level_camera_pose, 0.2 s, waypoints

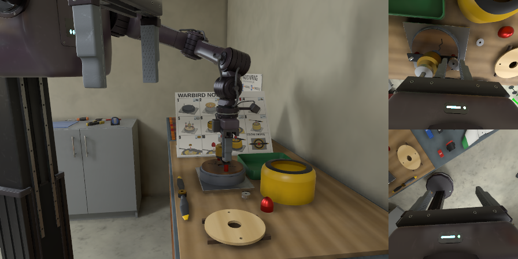R -78 4 324, 0 100 0, -30 0 -95, 110. L 99 258 804, 0 100 0, 10 0 -100, 30. Base. Camera 374, 0 21 98, 100 1 0
R480501331500600500470500405110 L525564451500600500510500400030 B500500500

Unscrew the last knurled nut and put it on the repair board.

L525564451500600500499500400030
